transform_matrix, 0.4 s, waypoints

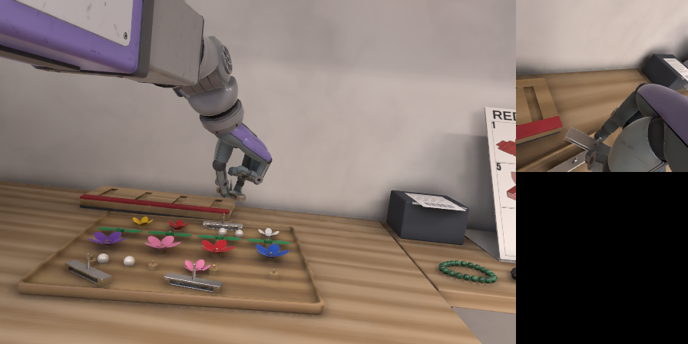R 768 -36 82, 17 19 -97, 75 -66 0, 0, tips 15 36 122, 16 62 122, 6 34 78, -8 30 71, -17 31 64. Base. Camera 107 -205 225, 97 18 -16, 20 -98 9
matrix: 0.638 0.750 0.172 0.768 0.725 -0.661 0.195 -0.036 0.260 0.000 -0.966 0.082; gripper: 0.000; thumb: 0.015 0.036 0.122; index: 0.016 0.062 0.122; middle: 0.006 0.034 0.078; ring: -0.008 0.030 0.071; little: -0.017 0.031 0.064
base: 0.000 0.000 0.000

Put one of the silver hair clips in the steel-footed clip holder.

matrix: 0.910 0.334 0.247 0.847 0.323 -0.943 0.083 0.005 0.260 0.004 -0.966 0.080; thumb: 0.017 0.041 0.121; index: 0.017 0.057 0.121; middle: 0.006 0.034 0.079; ring: -0.009 0.030 0.070
